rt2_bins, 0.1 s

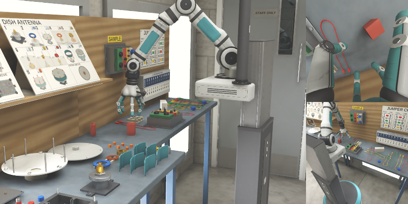R 521 250 102, 8 4 -100, 94 33 8, 85, tips 0 -50 147, 113 -37 129, 30 41 147, -30 41 147, -113 -37 129. Base. Camera -515 1938 540, 46 -87 -19, -88 -47 0

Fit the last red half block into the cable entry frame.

0 135 146 127 129 127 132 117 128 128 128 128 128 128 128 128 128 128 128 128 128 128 128 128 128 128
